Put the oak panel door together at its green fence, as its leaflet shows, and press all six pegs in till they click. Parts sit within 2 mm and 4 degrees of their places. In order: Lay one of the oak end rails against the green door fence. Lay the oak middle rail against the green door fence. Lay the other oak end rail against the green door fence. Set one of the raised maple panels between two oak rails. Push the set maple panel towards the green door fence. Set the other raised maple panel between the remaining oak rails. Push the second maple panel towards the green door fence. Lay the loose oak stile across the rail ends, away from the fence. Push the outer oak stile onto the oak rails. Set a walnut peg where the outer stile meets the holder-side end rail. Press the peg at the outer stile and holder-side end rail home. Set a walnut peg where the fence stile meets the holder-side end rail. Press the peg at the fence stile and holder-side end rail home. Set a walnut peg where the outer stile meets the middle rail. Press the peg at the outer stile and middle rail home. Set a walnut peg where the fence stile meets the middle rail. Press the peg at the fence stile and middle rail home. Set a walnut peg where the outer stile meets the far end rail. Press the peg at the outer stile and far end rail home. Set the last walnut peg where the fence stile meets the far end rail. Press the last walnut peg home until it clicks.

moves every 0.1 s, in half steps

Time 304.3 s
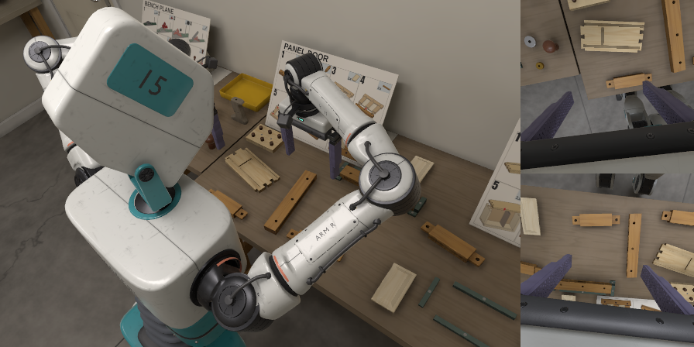C547 R505688427500600500428500570128e533632358 L432694470500600500572500430128e358614467

R500500500500500500460
R499506496500506500460
R499518492500516500460
R498536484500530500500
R494552477500544500460
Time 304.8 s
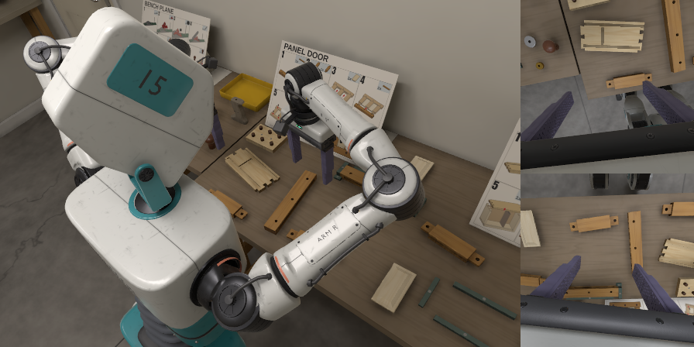C547 R504694424500600500441500581085e534633357 L432694470500600500572500430128e358614467

R491566469500556500468
R491576465500566500500
R492580463500570502500e516516473
R492580463500570502500
R490580461500572500500
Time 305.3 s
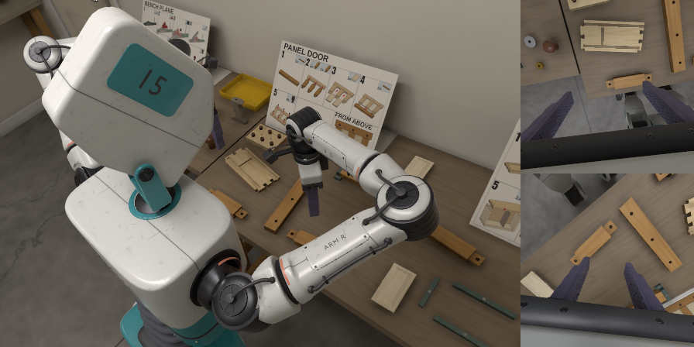C547 R502715415500600500500500600064e539638350 L432694470500600500572500430128e358614467

R490582461500572500500
R493576465500566502500
R493568469500560502500
R494554475500548500500e505514495
R495536483500534500500e502506498
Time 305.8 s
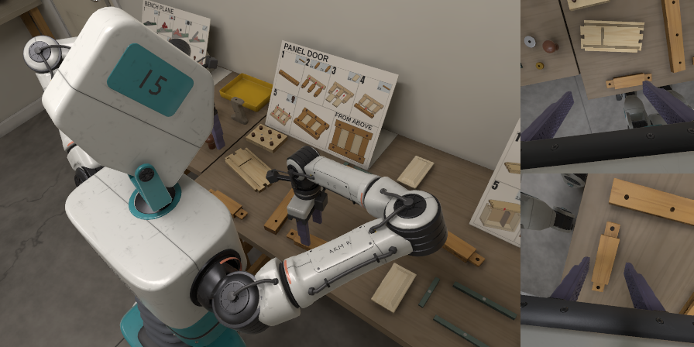C547 R500732407500600500550500587064e542644347 L432694470500600500572500430128e358614467

R499520490500518500500
R499508496500506500500
hold
hold
R506510497
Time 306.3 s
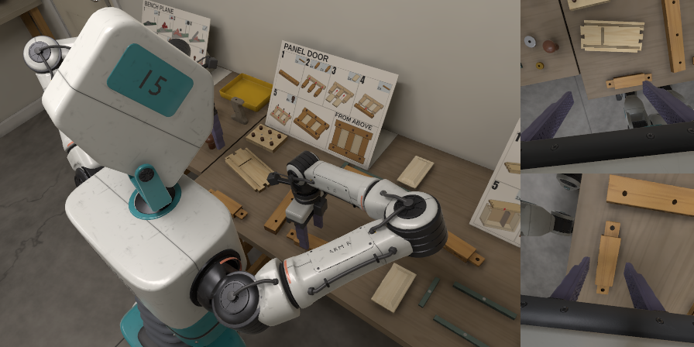C547 R500735405500600500557500582064e542645347 L432694470500600500572500430128e358614466

R511524494
R511540492
R507550495
R504544497
R502530500
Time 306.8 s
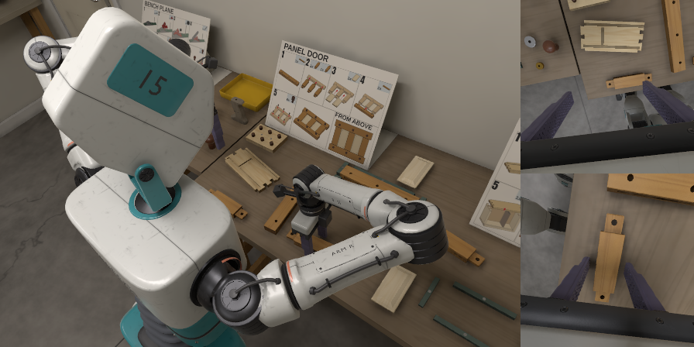C547 R502746404500600500557500582064e543651347 L432694470500600500572500430128e358614466

R500514500
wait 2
R500500500500500500460
R500500500500500500460
R500500500500500500460
hold
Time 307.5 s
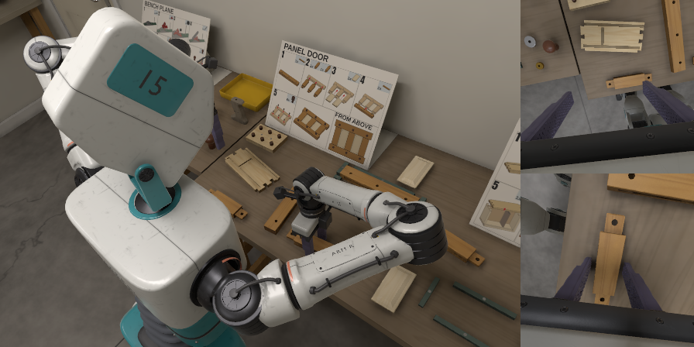C547 R502747404500600500557500582047e543652347 L432694470500600500572500430128e358614466

R500500500500500500460
R500500500500500500490
R500500500500500500490
R500500500500500500490
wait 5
R500484500
R502466500
R504450501500504500500
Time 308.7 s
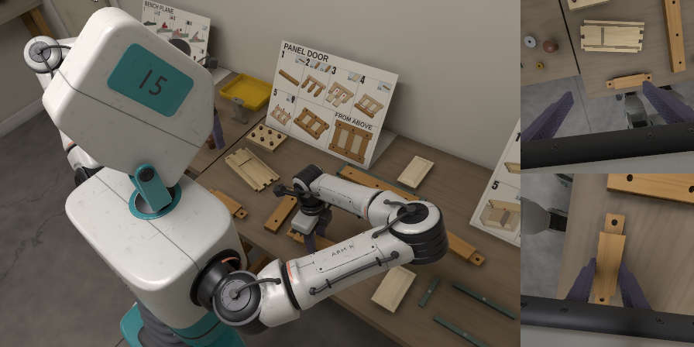C547 R502743404500600500557500582039e543650346 L432694470500600500572500430128e358614466

R510444502498512500500e496466486
R526458508498528500500
R543480514500544500500
R557494518500560500500
R568498520500570500500
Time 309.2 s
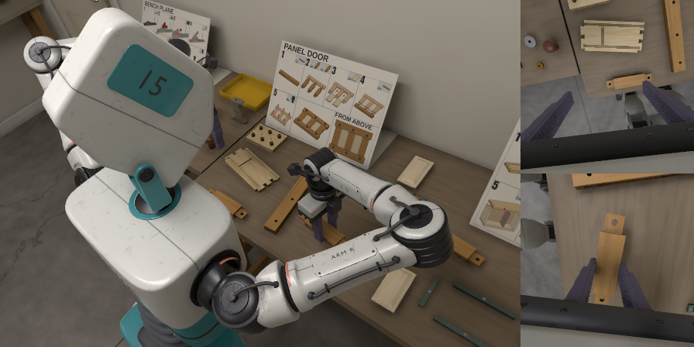C547 R511734407499600500581500559039e543646342 L432694470500600500572500430128e358614466

R572500521500574500500
R572500521502574498500e501498494
R572500521502574498500e500498500
R572500523502574498500e499500506
R572502521500574500500e499502508
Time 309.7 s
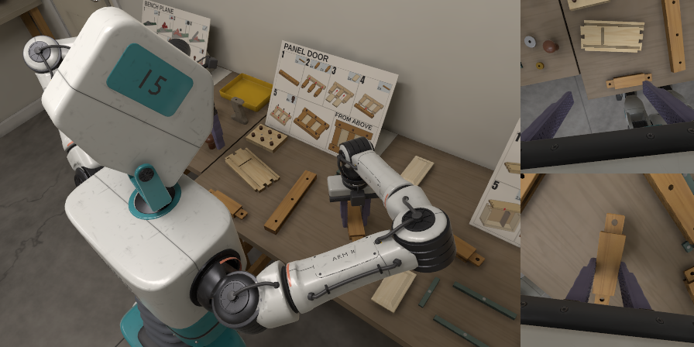C547 R529734412500600500600500499039e543646341 L432693470500600500572500430128e358614467

R570498522500574500500
R564500521500568498500
R555504518500558498500
R540510512502542498500
R523514507502524498500
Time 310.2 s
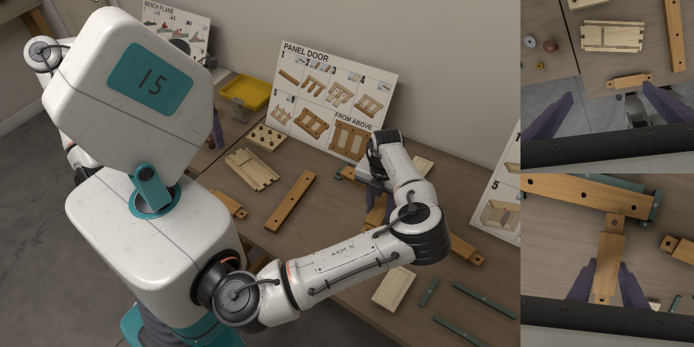C547 R547736417500600500578500438039e543648345 L432694470500600500572500430128e358614467

R510510502500510498500
hold
hold
hold
R506506489
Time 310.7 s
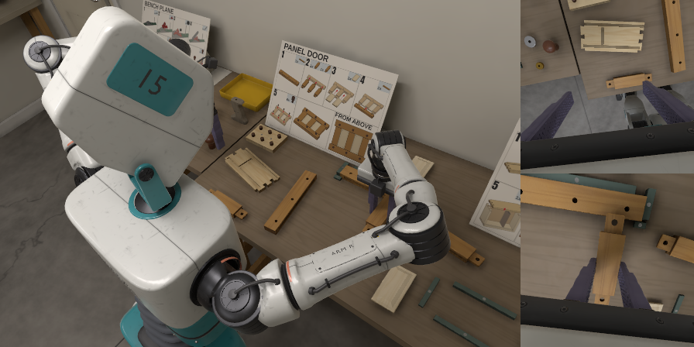C547 R548737418501600500575500434039e543649346 L432694470500600500572500430128e358614467

R511516478
R509530476
R507536481
R504536489
R504530499
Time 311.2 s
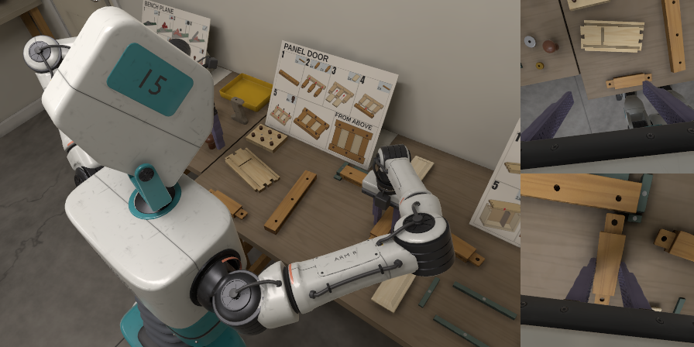C547 R550745413500600500575500434039e544652342 L432694470500600500572500430128e358614467

R507516509
R513504516
R515500520
R519500521
R520500523
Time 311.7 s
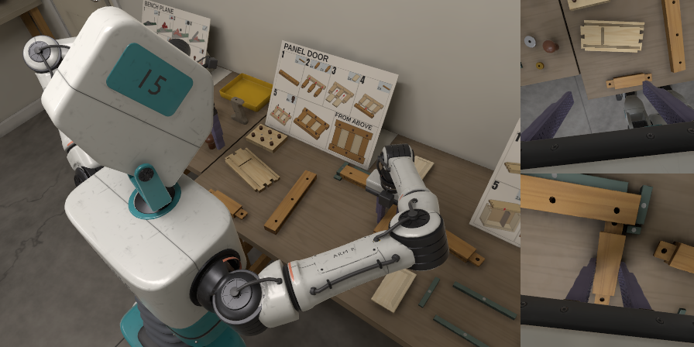C547 R554747417500600500575500434039e544655347 L432694470500600500572500430128e358614467

R517500522
R510500513
R505500503502500500500
hold
hold
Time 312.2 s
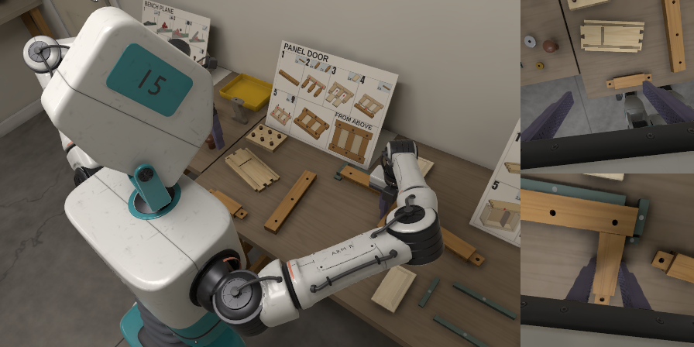C547 R556747420500600500575500434039e543656349 L432694470500600500572500430128e358614467

R505500503500500500515
hold
hold
hold
hold
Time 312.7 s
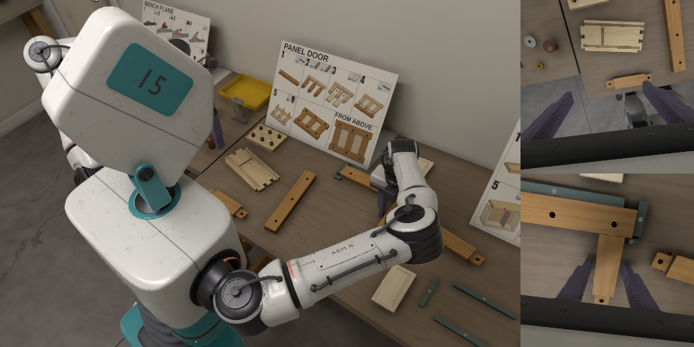C547 R557747420500600500575500434054e543656350 L432694470500600500572500430128e358614467

hold
hold
hold
R500482500
R500464500
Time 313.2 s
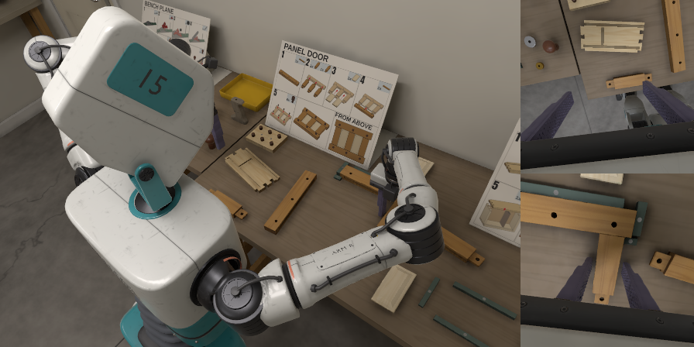C547 R557744420500600500575500434054e543655349 L432694470500600500572500430128e358614467

R500452498e499472490
R503452495500494500510e498472488
R517464489500478500500e500482486
R531482479500460500500
R546492469500444500500
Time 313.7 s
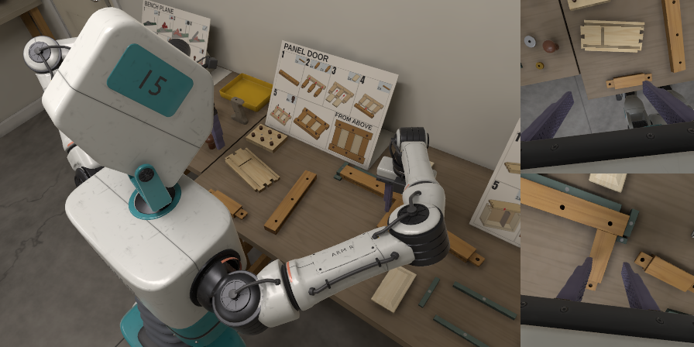C547 R560735417500600501585500448054e543650346 L432694470500600500572500430128e358614466

R555496461500432500500
R556500457498424500500
R558500457498422500500
R560500458500422500500
R560498458500424500500
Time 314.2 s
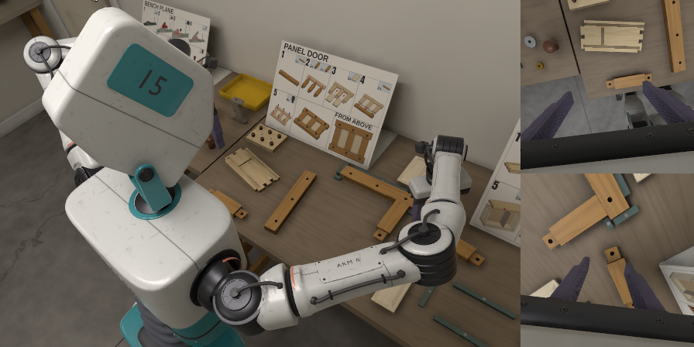C547 R578735405499600501598500522064e545654339 L432694470500600500572500430128e358614466

R555500459500428498500
R548498467500436498500
R537498474500452500500
R524500484500468500500
R513502492500484498500
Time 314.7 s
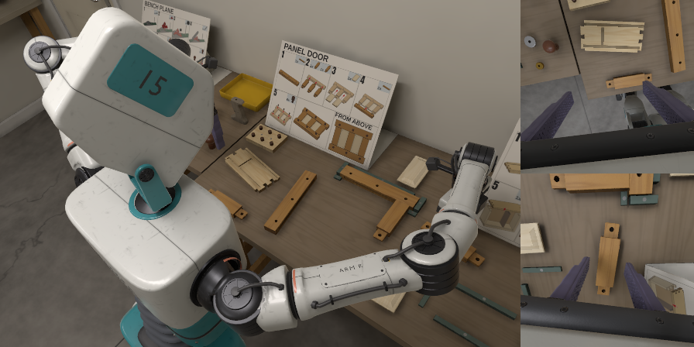C547 R587735398499600501578500562064e546656336 L432694470500600500572500430128e358614466

R504500497
hold
hold
R505512495
R509526491
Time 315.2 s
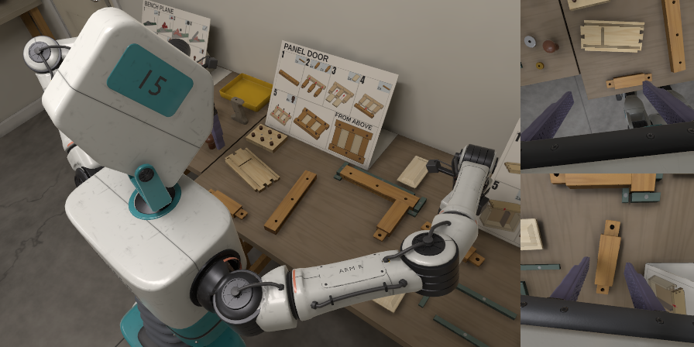C547 R588736397500600500577500564064e546657336 L432694470500600500572500430128e358614466

R509542491
R507550493
R503544495e501512510
R502532498e501506510
R502514500500500500500e501508504
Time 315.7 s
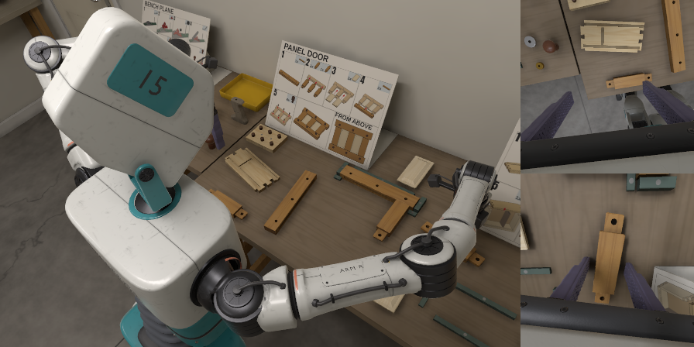C547 R590746395500600500577500563064e546661337 L432694470500600500572500430128e358614466

Re501504504
hold
hold
hold
R500500500500500500460
R500500500500500500460
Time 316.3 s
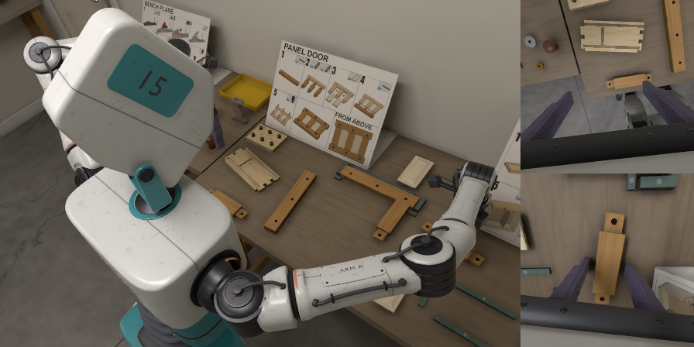C547 R590747395500600500577500563064e546661337 L432694470500600500572500430128e358614466

R498500500500500500460
hold
R500500500500500500460
R500500500500500500461
hold
hold
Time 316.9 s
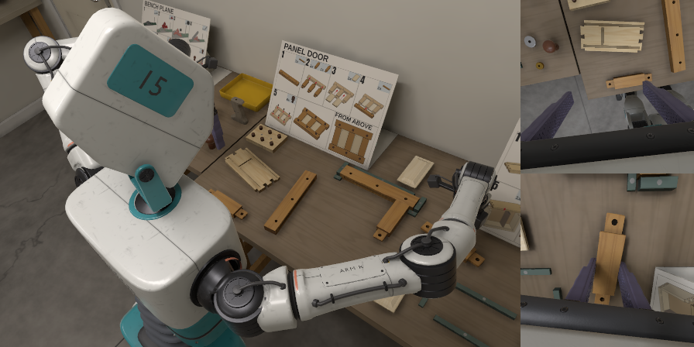C547 R590747395500600500577500563039e546661337 L432694470500600500572500430128e358614466

R500482500
R500464500
R495448505500504500500
R483444511500512500500
R455458525500532500500
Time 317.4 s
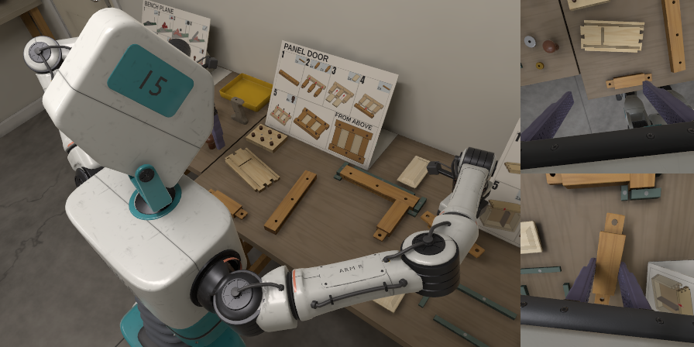C547 R587736397500600500582500557039e546656335 L432694470500600500572500430128e358614466

R427480539500552500500
R407494553500566500500
R396500558500574502500
R392500561500578502500
R392500561500580502500e490478540
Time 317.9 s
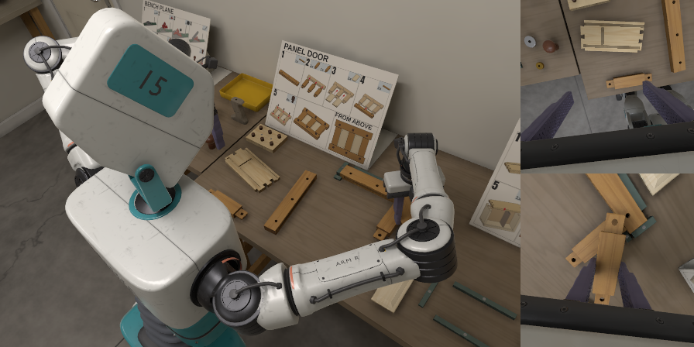C547 R560734412500600500600500495039e545652339 L432694470500600500572500430128e358614466

R390500559502578502500
R394500559502576500500
R405508553500570500500
R420516545500560502500
R450526528500538502500
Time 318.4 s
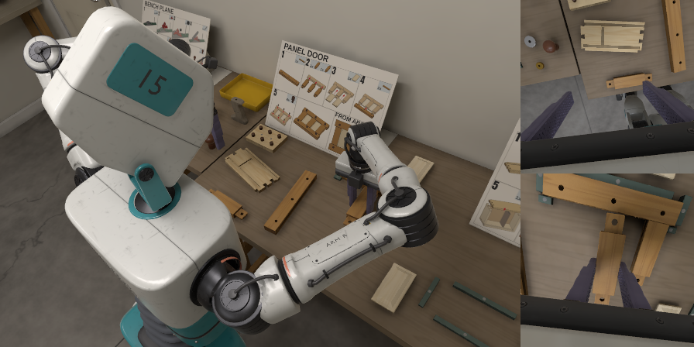C547 R535737426501600500578500437039e541648354 L432694470500600500572500430128e358614467

R477530512502516502500
R494520503502506500500
R500506500500502500500
hold
hold
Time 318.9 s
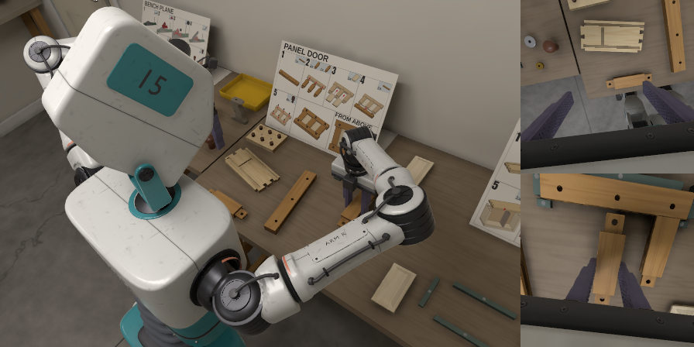C547 R533741427500600500575500434039e540650356 L432694470500600500572500430128e358614467

R502512502
R503526504500498500500
R503530504
R503526504
R507516507
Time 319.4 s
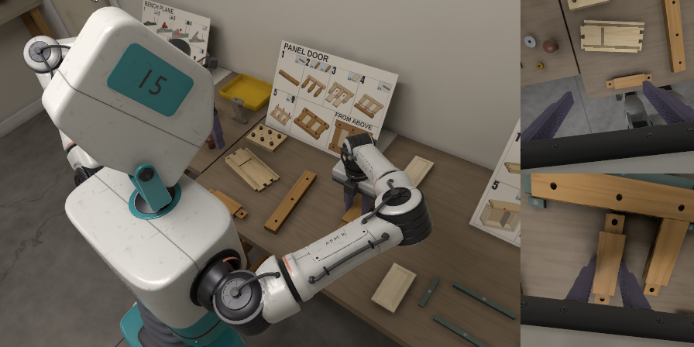C547 R534746428500600500575500434039e540653358 L432694470500600500572500430128e358614467

R512504514
R517500520e493502517
R520500523e491502520
R520500523
R517500520
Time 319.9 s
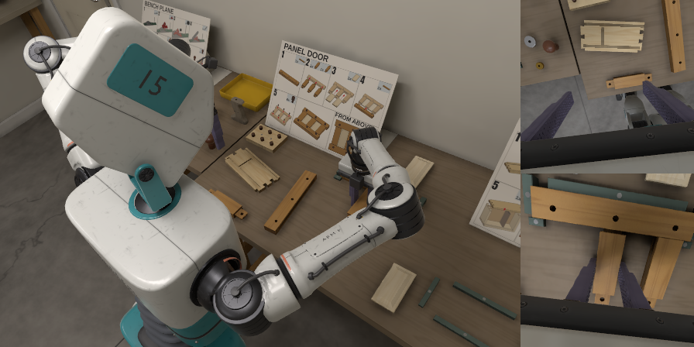C547 R539747434500600500575500434039e538655362 L432694470500600500572500430128e358614466

R510500513
hold
hold
hold
R505500503502500500515
hold
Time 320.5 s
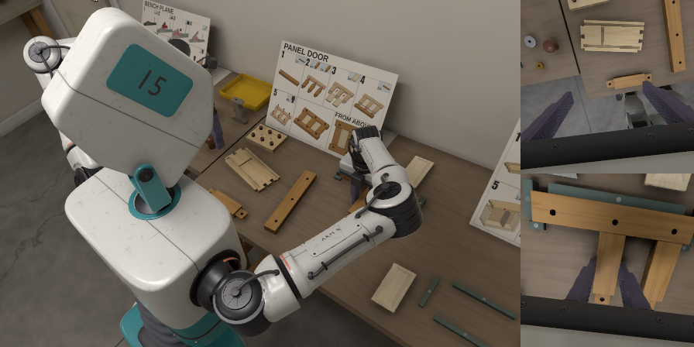C547 R539747434500600500575500434039e538655363 L432694470500600500572500430128e358614466

hold
hold
hold
hold
R500500500
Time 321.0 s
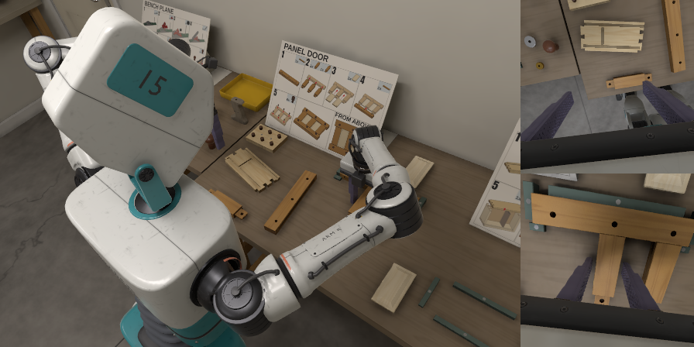C547 R540747435500600501575500434054e538655363 L432694470500600500572500430128e358614466

hold
hold
R500484500
R500466500
R502452502
R509450503500500498528
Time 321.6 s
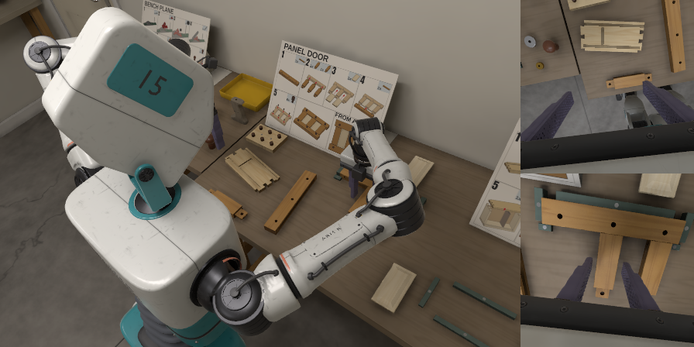C547 R540739435500600501575500434054e538652362 L432694470500600500572500430128e358614466

R533462515505500495500
R561480529509500493500
R587490541512500488500
R603496549516500485500
R605496549518500485500
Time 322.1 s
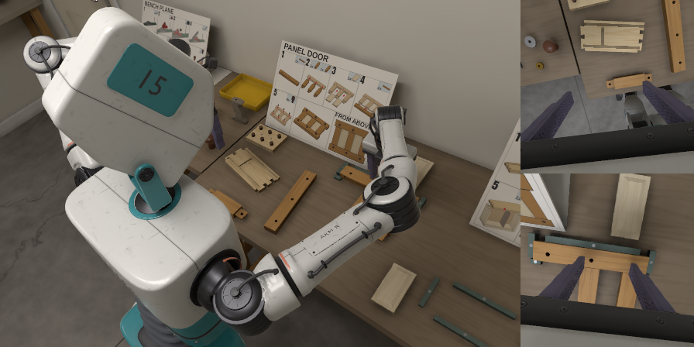C547 R561734445510599512575500434082e537653364 L432694470500600500572500430128e358614466

R596496546516500485500
R572498536512500488500
R546498523509500491500
R522498513
R507500505
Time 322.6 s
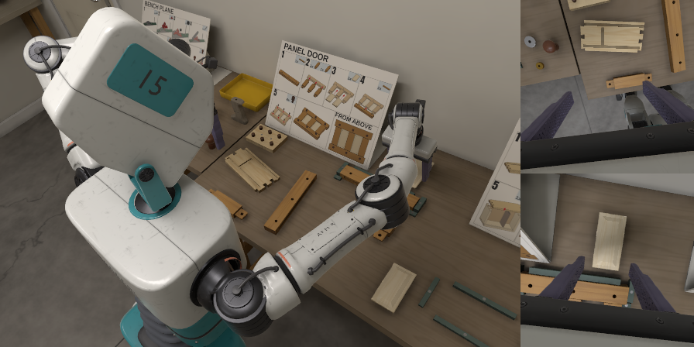C547 R575734451517597519575500434082e534658370 L432694470500600500572500430128e358614466

hold
hold
hold
L498500502500498500500
L493500507500494500500
L488500512500486498500
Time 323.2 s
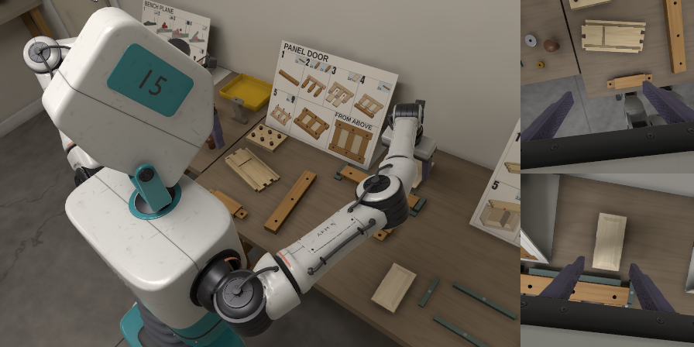C547 R575734451517597519575500434082e534658370 L431694471500600500573500432128e357614466

L480500517501480496500
L473502522501474496500
L468502527499468496500
L464506528497462494500e456522490
L460512528497456492500e452528489
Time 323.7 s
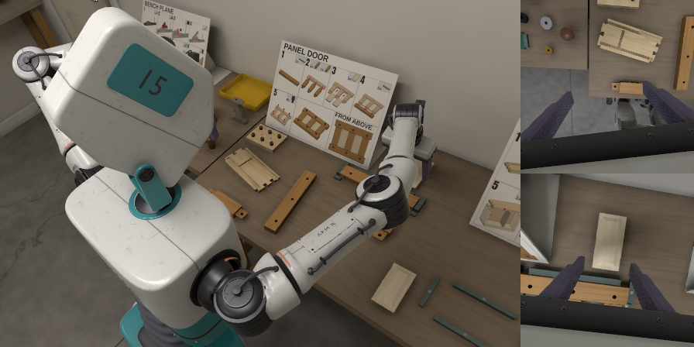C547 R575734451517597519575500434082e534658370 L425694476504600500587497451128e347619465

L459516524495452493500e448538492
L459522520491450493500e448546494
L464530514489450494500
L471538506487450492500
L480544499483450493500e458574502
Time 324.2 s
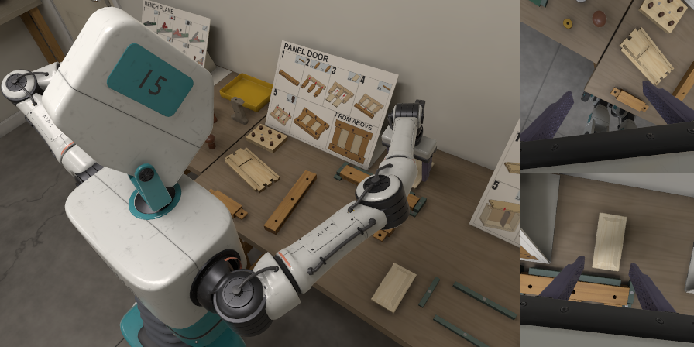C547 R575734451517597519575500434082e534658370 L414701482514599495599486501128e332634464

L490548489479450493500e469580507
L503552479477454495500e479584511
L518554471477460495500e494586517
L531554463475464498500e506588523
L543550453476468500500e521588529
